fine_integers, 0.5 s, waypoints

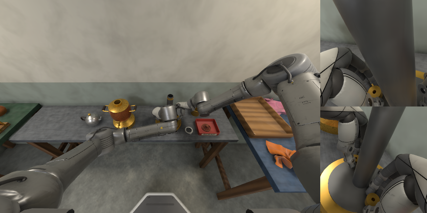R 638 -116 54, -20 17 -96, 67 74 -1, 18, tips 16 33 134, 25 67 135, 6 69 135, -11 63 132. L 636 -10 55, 19 -18 -96, -67 -74 0, 19, tips 16 -36 135, 25 -71 135, 6 -71 136, -11 -60 131. Base. Head 0 46. Camera 137 0 684, 69 0 -72, 0 -100 0
63759,-11624,5362,-10349,-26936,-1248,1806,1577,3345,13381,2456,6680,13530,636,6863,13499,-1136,6322,13178,63562,-1009,5508,28173,-10845,3744,1878,1609,-3591,13464,2498,-7059,13542,644,-7120,13568,-1144,-5974,13085,0,0,0,1,7997

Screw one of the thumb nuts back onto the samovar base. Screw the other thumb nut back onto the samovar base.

63379,-11591,5263,-17005,-23716,-2163,134,1611,4468,13021,2382,6005,13295,652,6293,13330,-1134,6332,13176,63616,-954,5487,24020,-17388,3253,130,1721,-5138,12925,2390,-6185,13355,645,-6541,13375,-1142,-6443,13087,14,2,-4,47,7986
